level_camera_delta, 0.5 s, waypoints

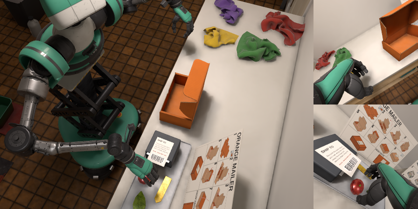R -47 1200 436, -2 100 -5, 93 0 -37, 66, tips 15 6 125, 21 87 125, 4 87 126, -12 88 122, -28 90 109. L 119 1120 1138, -15 97 -17, -90 -7 42, 41, tips 15 -19 124, 21 -75 125, 4 -75 126, -13 -76 122, -28 -78 109. Base. Camera 2073, 0 84 54, 100 0 0

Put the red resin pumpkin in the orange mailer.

R500550503t500500500i500500500m500500500r500500500l500499500 L500500500500500500501t500500501m500500500l500500500 B500500500
